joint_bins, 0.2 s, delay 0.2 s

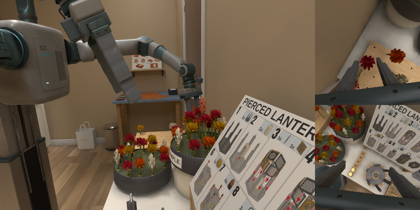R joints 103 79 -83 125 -85 84 -158, 515 -391 417, 34 16 -93, 43 -90 0, 128. L joints 97 31 -122 80 102 -51 -3, 731 205 163, 15 -16 -98, -74 -68 0, 53. Torso joints 842. Base. Camera 613 -780 475, -8 97 -23, 100 7 -5

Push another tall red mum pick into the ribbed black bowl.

128 128 128 128 128 128 128 255 128 128 128 128 128 128 128 55 128 128 128 128
